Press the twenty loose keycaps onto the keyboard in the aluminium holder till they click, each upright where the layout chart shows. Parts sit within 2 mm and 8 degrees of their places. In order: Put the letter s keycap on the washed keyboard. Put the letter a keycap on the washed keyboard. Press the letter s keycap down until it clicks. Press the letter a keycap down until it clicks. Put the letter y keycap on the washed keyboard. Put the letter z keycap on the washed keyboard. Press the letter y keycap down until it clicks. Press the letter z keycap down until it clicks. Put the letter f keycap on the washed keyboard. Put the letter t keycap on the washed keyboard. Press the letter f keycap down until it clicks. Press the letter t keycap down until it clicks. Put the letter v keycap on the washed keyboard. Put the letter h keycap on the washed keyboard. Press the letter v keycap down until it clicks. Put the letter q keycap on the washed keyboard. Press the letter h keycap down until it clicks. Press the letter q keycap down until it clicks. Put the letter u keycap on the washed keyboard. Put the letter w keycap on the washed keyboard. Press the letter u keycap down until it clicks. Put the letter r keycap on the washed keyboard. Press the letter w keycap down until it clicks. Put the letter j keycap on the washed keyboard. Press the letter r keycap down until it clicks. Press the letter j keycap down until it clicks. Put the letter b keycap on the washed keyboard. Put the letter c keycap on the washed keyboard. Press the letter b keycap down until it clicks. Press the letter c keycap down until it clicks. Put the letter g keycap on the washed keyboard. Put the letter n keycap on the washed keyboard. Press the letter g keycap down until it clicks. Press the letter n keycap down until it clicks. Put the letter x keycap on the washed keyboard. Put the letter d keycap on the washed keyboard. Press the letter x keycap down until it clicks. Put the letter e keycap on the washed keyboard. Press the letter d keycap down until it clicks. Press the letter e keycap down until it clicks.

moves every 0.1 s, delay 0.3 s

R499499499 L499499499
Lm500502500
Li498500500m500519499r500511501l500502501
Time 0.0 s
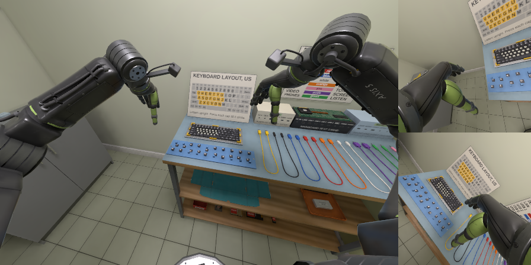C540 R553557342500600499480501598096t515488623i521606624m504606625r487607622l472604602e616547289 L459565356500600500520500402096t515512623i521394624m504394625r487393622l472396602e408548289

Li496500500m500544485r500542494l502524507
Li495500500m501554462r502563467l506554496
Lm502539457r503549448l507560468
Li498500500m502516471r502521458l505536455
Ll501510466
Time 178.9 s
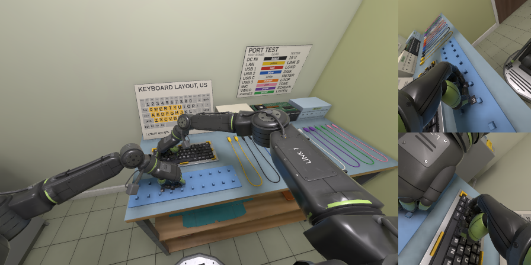C540 R464627348500600500402500482008t518531607i518561608m507545563r490542556l478541551e550557321 L474629316500600500401500488004t517467606i518440608m506456574r490460566l478461560e391582270

R501498499m500500506 Lt501496498i501504498m500500497r500500497l501500497
Ri500500499m500499505r500500504l500500503 Lt500496498i500506498m500500497r500500497
Rr500500502l500500502 Lt500496498m500500497r500500497l500500498
R501499499501502500500m500500502r500500502 Lt500495498i501507497m500500497r500500497l500500498
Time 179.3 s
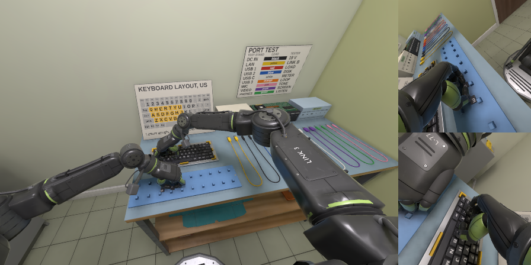C540 R464626348500600500402500482015t517526606i517568608m507544569r490540562l479540556e550557321 L474629316500600500401500488003t518467606i519441608m507456571r490460563l479461558e391582270

R499500498504512500500
R498500497507521501500l500500501 Lm500500497r500499497l501499498
R499501497505517501500e500473498
R499502498502509501500 Lm500500497r500499498l500499498
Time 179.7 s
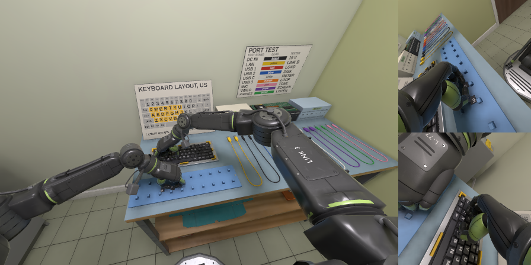C540 R464626348501600501401501486015t517526606i517568608m507543574r490540565l479539559e551556321 L474629316500600500401500488003t518467606i518441608m507456568r490460560l479461555e391582270

R498501500
R498500500500501500500
R499499499500500500500e500507501 Lm500499499r500499499l500499499
R499499498500498500500e503511501
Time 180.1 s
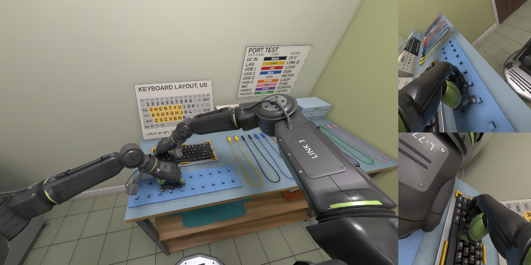C540 R463627348501600507400500507015t517526606i517568608m507544574r490541566l478539560e551547320 L474629316500600500401500488003t518467606i518441608m507456564r490459558l479459552e391582270

R500499498500494500500
R501499499500491500500 Lr499499499
R501499499500491500500
R501499498500492500500
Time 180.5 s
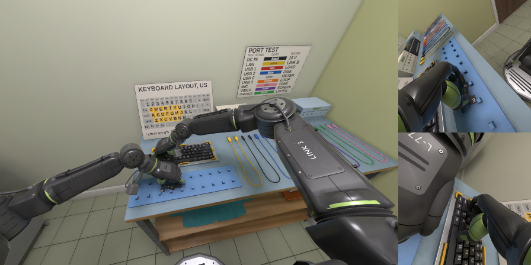C540 R462628348500600507400500505015t517526606i517568608m507544574r490541566l478539560e551549321 L474629316500600500401500488004t518467606i518441608m507455563r490458557l478458551e391582270

hold
hold
R502498500
R503498500499499500500
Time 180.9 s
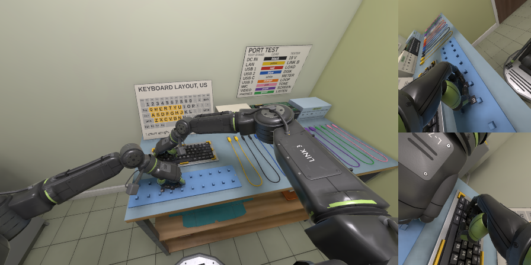C540 R462627347500600507400500492015t517526606i517568608m507544574r490541566l478539560e552554321 L474629316500600500401500488004t518467606i518441608m507455563r490458556l478458551e391582270

R505496500496494499500
R506495501494490499500
R504496500495493500500
hold
